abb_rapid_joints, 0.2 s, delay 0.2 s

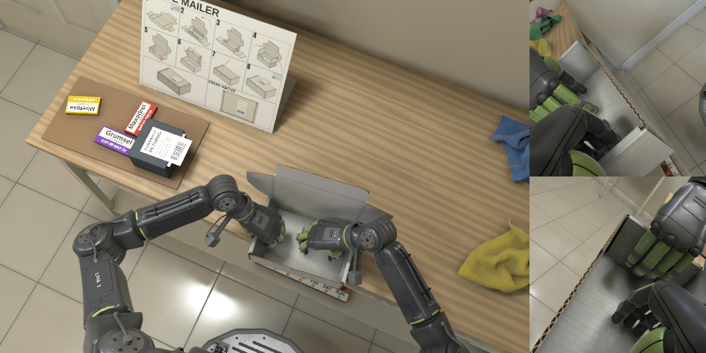R joints 49 26 -58 89 81 -74 -43, 432 -28 819, -8 -2 -100, -5 100 -1, 53, tips 15 14 124, 21 79 125, 3 84 125, -13 79 122, -27 82 109. L joints 44 42 -54 103 82 -73 -47, 411 119 828, 2 5 -100, 5 100 5, 22, tips 16 -27 123, 21 -65 125, 4 -64 124, -12 -61 122, -28 -87 110. Torso joints 409. Base. Camera 117 -10 2058, 34 14 -93, 37 -93 0
T_ROB_R: MoveAbsJ [48.9,25.8,-58.2,89.2,81.1,-74.5,-42.9], vmax, fine, tool0;
T_ROB_R: g_MoveTo 52.7;
T_ROB_R: Set_thumb [15.3,14.1,124.3];
T_ROB_R: Set_index [21.0,79.5,125.3];
T_ROB_R: Set_middle [2.8,84.0,125.2];
T_ROB_R: Set_ring [-12.5,79.5,121.7];
T_ROB_R: Set_little [-27.5,81.9,109.2];
T_ROB_L: MoveAbsJ [43.8,42.0,-53.9,103.3,82.3,-73.1,-46.6], vmax, fine, tool0;
T_ROB_L: g_MoveTo 22.4;
T_ROB_L: Set_thumb [15.6,-26.8,123.3];
T_ROB_L: Set_index [21.1,-64.7,125.4];
T_ROB_L: Set_middle [3.7,-63.6,124.4];
T_ROB_L: Set_ring [-12.3,-60.6,121.7];
T_ROB_L: Set_little [-27.8,-87.3,109.7];
Set_torso [409.2];
Set_base [0.0,0.0,0.0];

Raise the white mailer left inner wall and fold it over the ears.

T_ROB_R: MoveAbsJ [48.6,25.8,-58.7,88.7,80.7,-74.9,-43.1], vmax, fine, tool0;
T_ROB_R: g_MoveTo 49.1;
T_ROB_R: Set_thumb [15.4,14.1,124.3];
T_ROB_R: Set_index [20.9,79.5,125.3];
T_ROB_R: Set_middle [3.9,76.2,125.1];
T_ROB_R: Set_ring [-12.5,79.7,121.8];
T_ROB_R: Set_little [-27.4,82.1,109.1];
T_ROB_L: MoveAbsJ [36.0,45.1,-47.0,98.8,96.4,-66.9,-62.0], vmax, fine, tool0;
T_ROB_L: g_MoveTo 3.6;
T_ROB_L: Set_thumb [16.7,-44.2,118.7];
T_ROB_L: Set_index [20.2,-50.2,121.2];
T_ROB_L: Set_middle [4.6,-58.9,123.1];
T_ROB_L: Set_ring [-12.3,-58.4,120.6];
T_ROB_L: Set_little [-27.4,-88.8,109.6];
Set_base [-0.1,-0.1,0.0];
